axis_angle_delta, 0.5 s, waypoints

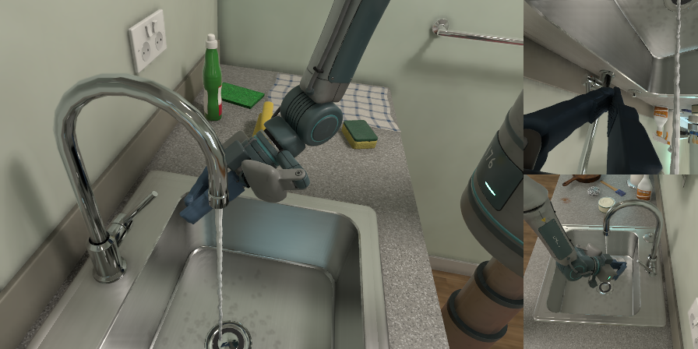R 681 232 100, 65 49 -58, -60 80 1, 0. Camera 509 606 519, 12 -76 -64, -97 -21 7

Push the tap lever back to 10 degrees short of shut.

position: 0.3 0.2 -0.1; rotation: 0.30 -0.95 -0.07 0.6
